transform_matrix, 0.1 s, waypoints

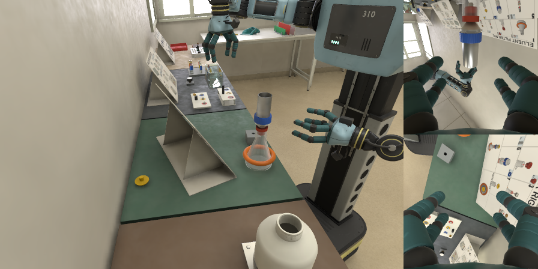R 463 -256 389, 0 1 -100, 100 9 0, 71, tips 19 -43 131, 19 43 131, -19 43 131, -19 -43 131. L 373 75 238, 34 -94 0, 94 34 0, 76, tips 19 46 131, 19 -46 131, -19 -47 131, -19 46 131. Base. Camera 931 478 613, -38 -75 -54, -88 48 -6
right matrix: -0.086 0.996 0.001 0.463 0.996 0.086 0.006 -0.256 0.006 0.001 -1.000 0.389; gripper: 0.071; thumb: 0.019 -0.043 0.131; index: 0.019 0.043 0.131; middle: -0.019 0.043 0.131; ring: -0.019 -0.043 0.131
left matrix: 0.004 0.942 0.337 0.373 -0.001 0.337 -0.942 0.075 -1.000 0.003 0.002 0.238; gripper: 0.076; thumb: 0.019 0.046 0.131; index: 0.019 -0.046 0.131; middle: -0.019 -0.047 0.131; ring: -0.019 0.046 0.131
base: 0.000 0.000 0.000

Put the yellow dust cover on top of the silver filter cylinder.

right matrix: -0.086 0.996 0.001 0.461 0.996 0.086 0.006 -0.254 0.006 0.001 -1.000 0.390; index: 0.019 0.044 0.131; middle: -0.019 0.044 0.131
left matrix: 0.004 0.942 0.337 0.372 -0.002 0.337 -0.942 0.077 -1.000 0.003 0.003 0.239; gripper: 0.077
base: 0.010 -0.011 0.034
